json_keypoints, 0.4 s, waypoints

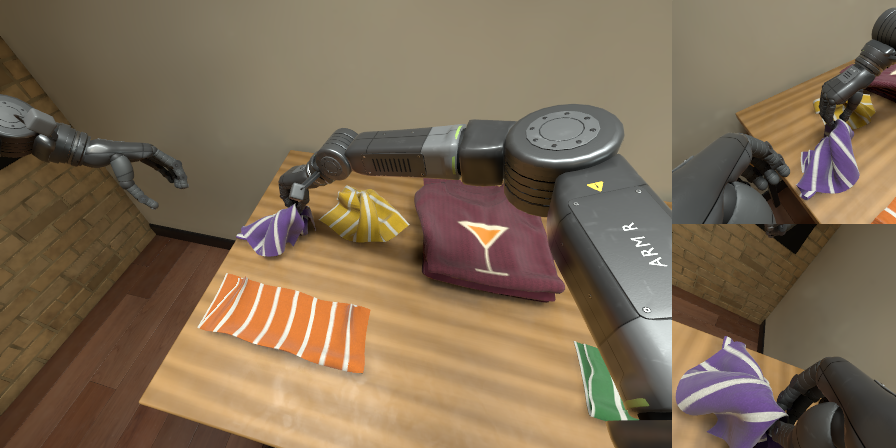R 576 86 896, 3 4 -100, 57 82 5, 0, tips 16 42 124, 21 58 124, 5 53 126, -12 51 122, -28 53 109. L 517 331 1002, -25 -42 -87, -86 51 0, 53, tips 15 -13 124, 21 -81 125, 4 -81 125, -12 -81 122, -28 -83 109. Base. Head 0 46. Camera 109 -10 1373, 65 1 -76, 0 -100 -1
{"right": {"points": [572.5, 81.1, 1015.7, 570.5, 78.0, 895.3, 581.9, 94.4, 896.4], "thumb": [16.3, 42.2, 123.8], "index": [21.3, 58.5, 124.0], "middle": [4.8, 53.1, 126.0], "ring": [-12.5, 51.0, 121.9], "little": [-27.9, 53.1, 109.0]}, "left": {"points": [547.3, 381.1, 1106.8, 485.9, 349.4, 1002.1, 548.7, 311.8, 1002.1], "thumb": [14.9, -12.5, 124.2], "index": [20.8, -80.8, 125.2], "middle": [3.9, -80.6, 125.0], "ring": [-12.1, -81.4, 122.0], "little": [-27.8, -82.8, 109.4]}, "base": [0.0, 0.0, 0.000], "head": [0.000, 0.799]}

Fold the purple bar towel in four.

{"right": {"points": [559.9, 93.2, 1086.8, 555.6, 85.4, 966.7, 565.5, 102.7, 966.9], "thumb": [18.8, 68.7, 111.0], "index": [20.5, 47.8, 119.8], "middle": [4.2, 43.2, 121.6], "ring": [-12.5, 51.6, 121.7], "little": [-27.9, 53.6, 109.0]}, "left": {"points": [542.0, 388.5, 1102.4, 479.3, 349.1, 1001.0, 544.5, 315.0, 1000.7], "thumb": [14.9, -12.3, 124.2], "ring": [-12.5, -82.0, 121.8], "little": [-27.6, -82.4, 109.4]}, "base": [0.0, -0.1, 0.000]}
